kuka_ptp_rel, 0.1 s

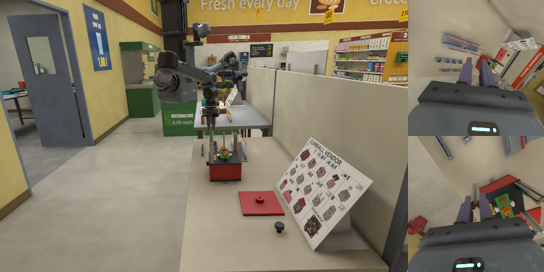R joints 124 50 -127 134 -69 9 -111, 358 -243 239, 0 0 -100, 99 15 0, 19. L joints 127 71 -98 138 -65 15 27, 405 192 416, 37 -43 -82, 53 -63 57, 20. Torso joints 423. Base. Camera 895 -1457 631, -41 85 -32, 90 43 -3

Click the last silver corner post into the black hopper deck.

R: PTP_REL {A1 1.71, A2 2.06, A3 -2.15, A4 -1.32, A5 -0.25, A6 0.40, A7 -7.75}
R: GRIP(0.5)
L: PTP_REL {A1 -0.14, A2 0.06, A3 -0.10, A4 0.09, A5 0.10, A6 -0.19, A7 -0.05}
SET_torso({t1 1.3})
